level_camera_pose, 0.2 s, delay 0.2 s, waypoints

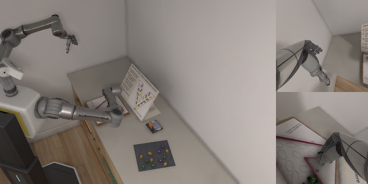R -217 1512 1514, -1 100 0, -44 0 90, 1, tips 18 39 122, 19 64 124, 7 47 74, -11 45 66. L -490 1054 1630, 0 100 0, -29 0 -96, 104, tips 9 10 133, 25 -112 135, 6 -113 135, -11 -113 131. Base. Camera 1547, 1 68 73, 100 -1 0
R446878628499600500456500590001t500500500i500500500m500500500r500500500 L377764658500600500471500404104t500500500i500500500m500500500r500500500 B500500500

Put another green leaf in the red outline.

R446877628500600500456500590002t500499500i500501500m500500501r500499500 L377763658500600500471500404104
